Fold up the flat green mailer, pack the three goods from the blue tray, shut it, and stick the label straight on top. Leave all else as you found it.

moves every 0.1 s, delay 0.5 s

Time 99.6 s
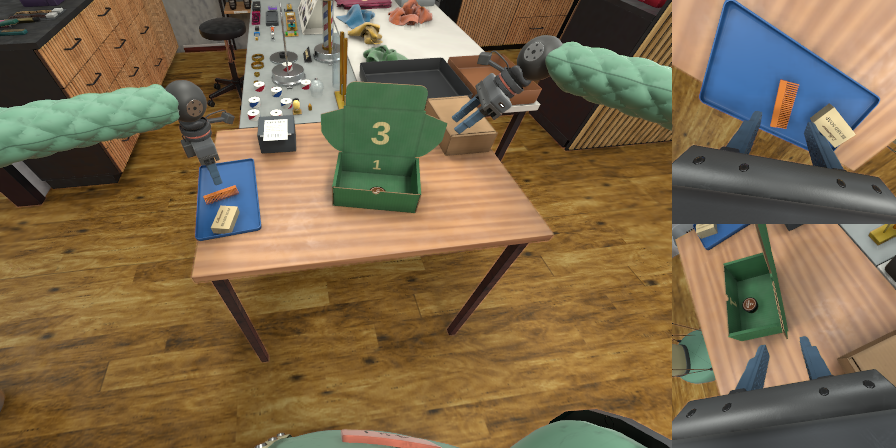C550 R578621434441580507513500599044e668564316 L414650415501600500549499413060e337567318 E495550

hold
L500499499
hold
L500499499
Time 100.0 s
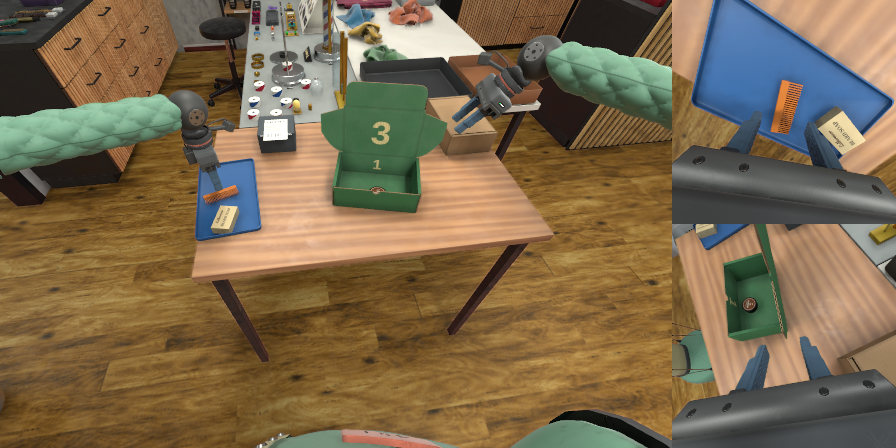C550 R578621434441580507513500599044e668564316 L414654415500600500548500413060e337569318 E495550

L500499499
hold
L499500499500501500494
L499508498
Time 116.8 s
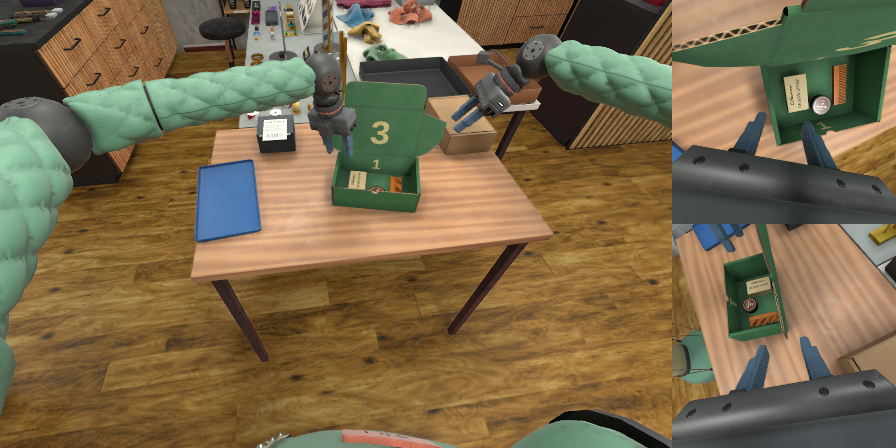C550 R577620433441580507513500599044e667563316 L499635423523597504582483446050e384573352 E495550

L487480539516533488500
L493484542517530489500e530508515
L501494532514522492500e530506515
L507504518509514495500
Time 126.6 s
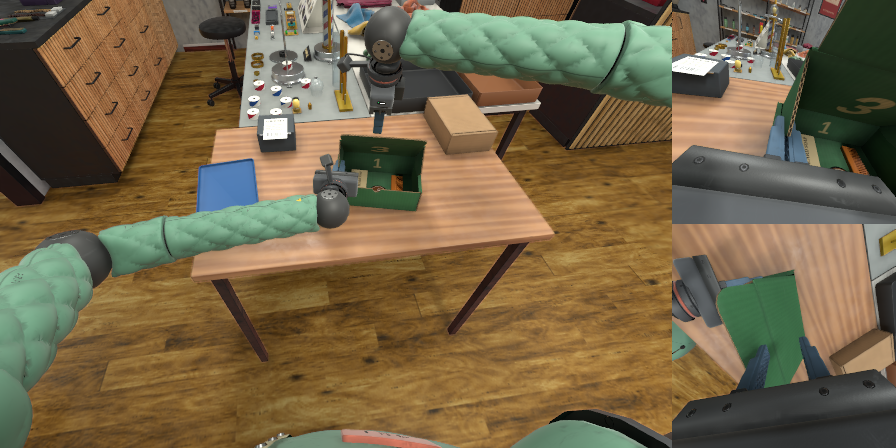C550 R524610418503597525512475596043e636551349 L502645424512520597599499488002e377624327 E495550

R498515486
R498519488500500500503
R499522493e497511502
R500523499
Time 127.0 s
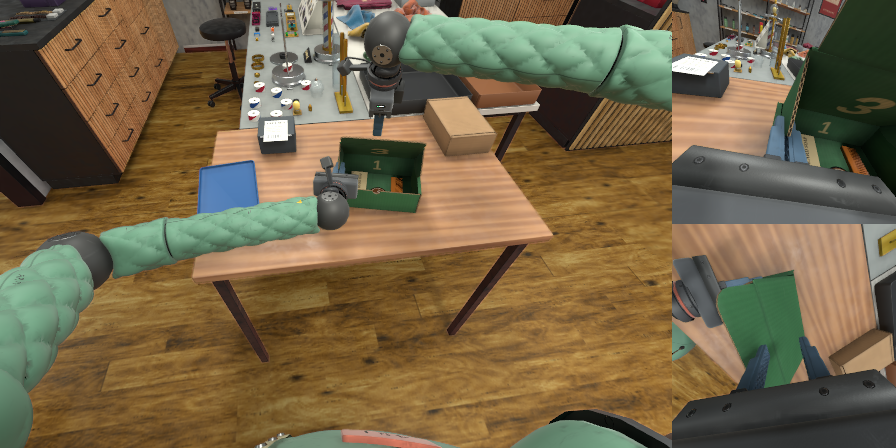C550 R524612418503597525512475596043e636552349 L502646424512520597599499488002e378624327 E495550

R500522503
R501518507
R501516509
R501515510
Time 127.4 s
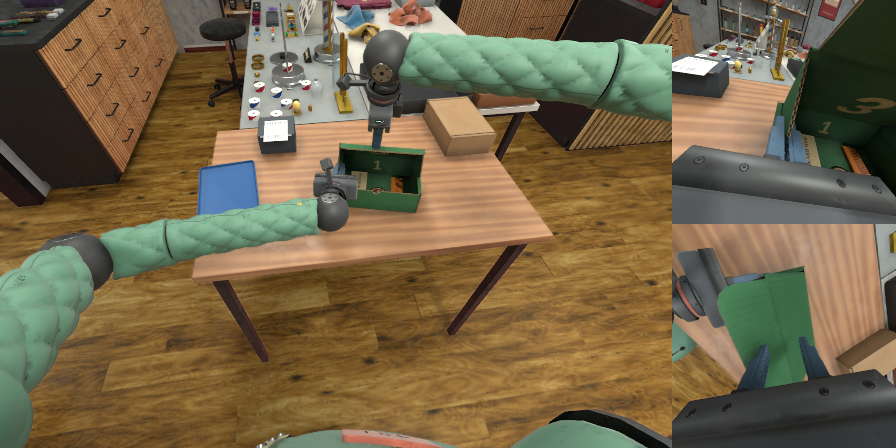C550 R524618414503597525512475596042e637555348 L502647424512519597599499488002e377625327 E495550

R501512509500500500487
R501507505
R500503502 L499498498501500499500
hold
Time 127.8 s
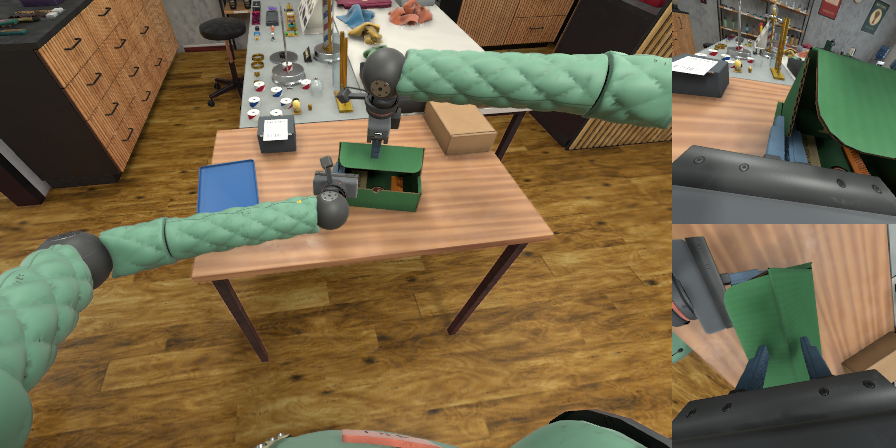C550 R524626415503597525512475596045e636558349 L502646425512519597599500488002e377624327 E495550

hold
R499500500500500500497
hold
hold
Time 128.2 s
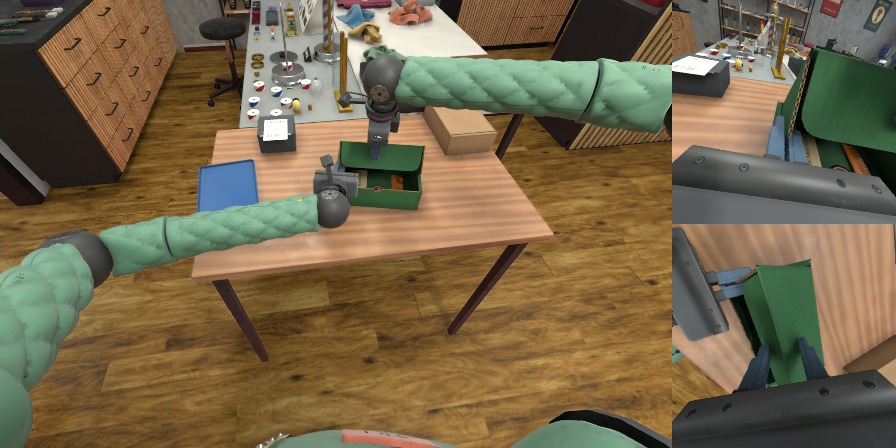C550 R524630418503597524512476596034e635560349 L502646424511521597599500489002e378624327 E495550

L500498497501501499518
hold
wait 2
L497498490499500500500
L496495472495500501500e491498496
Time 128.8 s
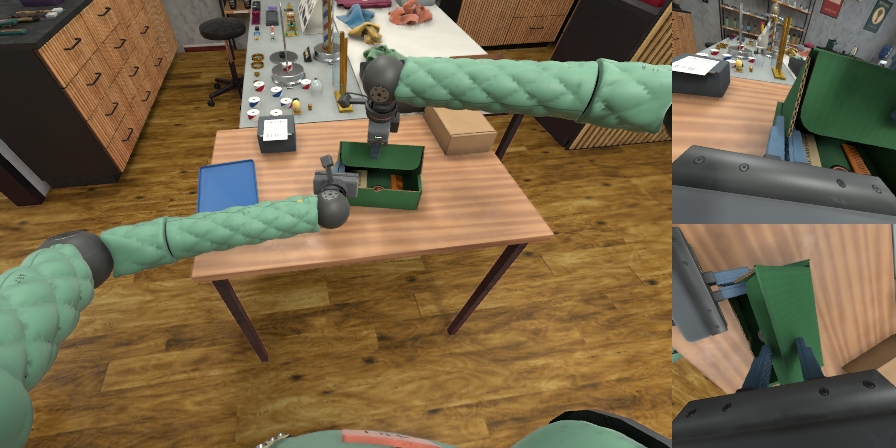C550 R524630418503597525512475596034e635560349 L502646424511520597599500489002e378624327 E495550

L495488458493501502500e486493496
L495478455493501502500e486491497
R499502497502500499500 L490477466495500505500e487488500
R499505495506501499500 L484483486499500511500e489482505
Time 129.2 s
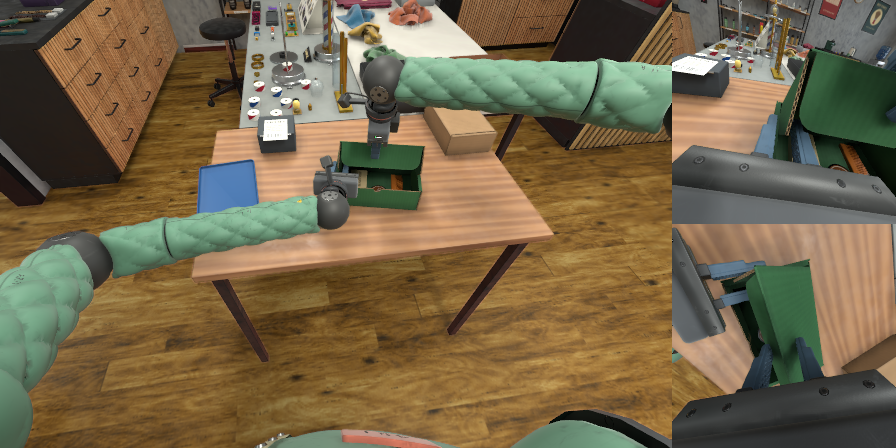C550 R524630419503597525512475596034e635560349 L502645424512520597599499488020e377624327 E495550

R499509493511501499500 L479490500502500517503
R499513490515500498500 L478491505503501518500
R498516489517500498500e502510498 L479492505503501518505
R498518489519500498500 L478491505503500519500
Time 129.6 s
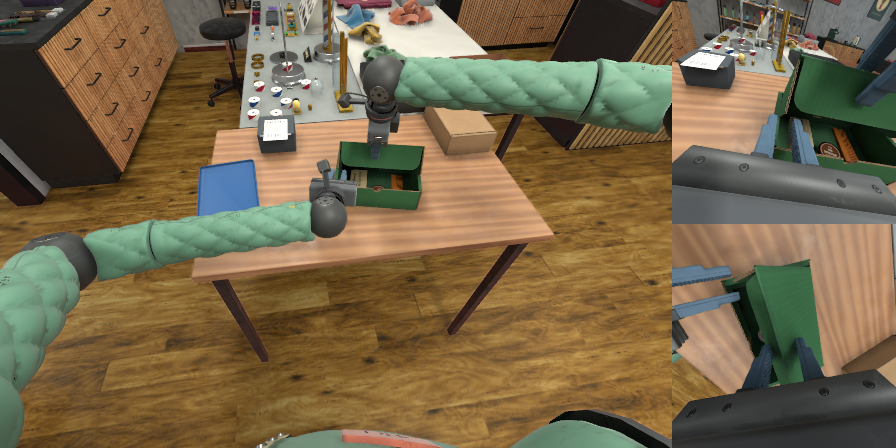C550 R524630419503597525512475596034e635560349 L500641410512528595599500487020e372622325 E495550

R499518490519500497500 L478492505503500518500e491478506
R499520491519500497500 L478492507503501518500e491477506
R499515493511500499503 L478493510503501518500e492478505
R498509493497500501500 L479494512503501519500
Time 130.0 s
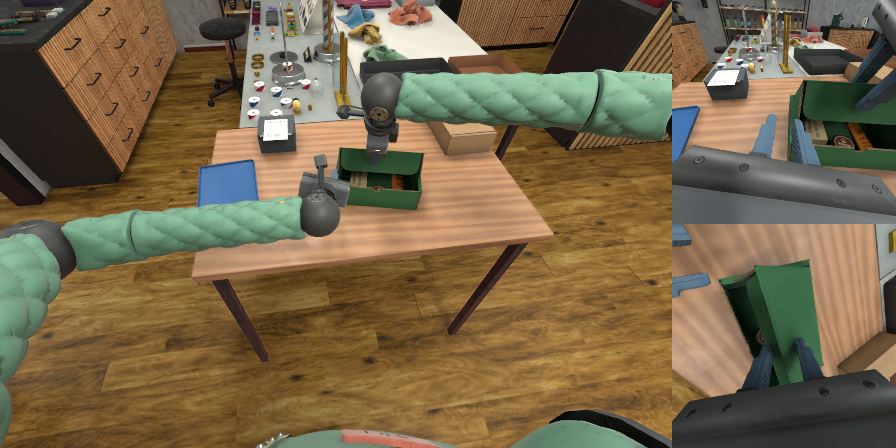C550 R524633416505592539512461591033e637562348 L493636407507529595597521487023e367614327 E495550

R499503493486500502509 L480494514503501518503
R499502493482500502500 L480495516503500518500
R499502493481500502506 L480496519503500518500e498480507
R499503492480500502500 L480496523503501518500
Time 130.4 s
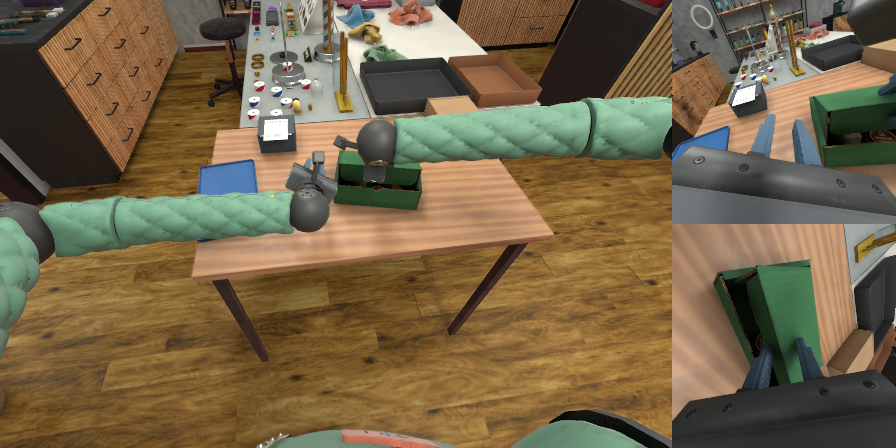C550 R524641413508578562510437577033e638568347 L484633410500526597588546487025e362604329 E495550

R499503493480500502506 L481497526503501518500
R499505492481500502500e492499506 L481498526503500518500
R499506492481500503503 L482497526503501518500
R499507493481500503500 L481498526503501518500e504484508
